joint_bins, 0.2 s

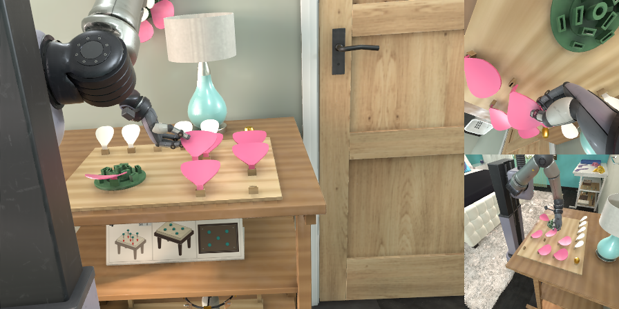R joints 137 11 15 126 -90 -59 12, 410 -264 893, -10 -97 -24, 34 20 -92, 0, tips 14 33 104, 18 46 105, 4 45 105, -11 41 102. Torso joints 747. Base. Camera -649 -340 1237, 94 -3 -35, -6 -100 -7

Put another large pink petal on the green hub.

122 127 136 106 160 114 117 0 128 128 128 128 127 127 128 128 128 129 129 129 128 128 128 128
